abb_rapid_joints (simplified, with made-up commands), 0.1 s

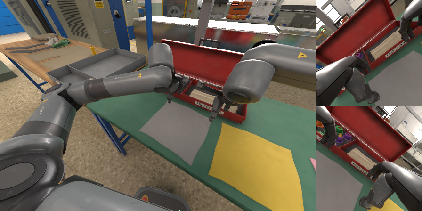R joints 92 78 -71 125 -105 89 -92, 463 -135 88, -3 1 -100, 94 -35 -4, 62, tips 17 7 124, 27 86 124, 6 86 124, -13 40 67. L joints 62 55 -48 128 59 -87 60, 522 43 90, -4 1 -100, -94 33 4, 63, tips 17 -7 124, 27 -86 124, 6 -86 124, -13 -40 67. Torso joints 462. Base. Head 14 46. Camera 128 20 419, 68 17 -72, 25 -97 0
T_ROB_R: MoveAbsJ [91.7,78.1,-71.1,125.5,-105.3,88.7,-91.8], v10, fine, tool0;
T_ROB_R: g_MoveTo 62.5;
T_ROB_R: Set_thumb [16.7,7.1,123.8];
T_ROB_R: Set_index [27.1,85.6,124.4];
T_ROB_R: Set_middle [5.6,86.5,124.3];
T_ROB_R: Set_ring [-13.1,40.2,66.7];
T_ROB_L: MoveAbsJ [62.4,54.9,-48.2,128.1,58.8,-87.5,59.8], v10, fine, tool0;
T_ROB_L: g_MoveTo 62.6;
T_ROB_L: Set_thumb [17.1,-7.0,123.8];
T_ROB_L: Set_index [27.1,-86.0,124.5];
T_ROB_L: Set_middle [5.6,-86.3,124.4];
T_ROB_L: Set_ring [-13.1,-40.2,67.0];
Set_torso [462.3];
Set_base [0.0,0.0,0.0];
Set_head [14.3,45.7];

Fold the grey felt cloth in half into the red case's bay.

T_ROB_R: MoveAbsJ [92.1,73.9,-71.5,130.7,-106.9,92.1,-83.3], v300, fine, tool0;
T_ROB_R: g_MoveTo 62.7;
T_ROB_R: Set_thumb [16.9,7.2,123.8];
T_ROB_R: Set_index [26.7,85.8,124.2];
T_ROB_R: Set_middle [5.6,86.3,124.3];
T_ROB_R: Set_ring [-13.5,39.6,65.9];
T_ROB_L: MoveAbsJ [56.3,60.4,-46.5,136.1,56.8,-85.8,61.5], v400, fine, tool0;
T_ROB_L: g_MoveTo 63.0;
T_ROB_L: Set_thumb [17.2,-7.4,123.9];
T_ROB_L: Set_index [26.8,-86.5,125.0];
T_ROB_L: Set_middle [5.6,-86.8,124.7];
T_ROB_L: Set_ring [-13.3,-40.7,66.7];
Set_base [0.2,0.0,0.0];
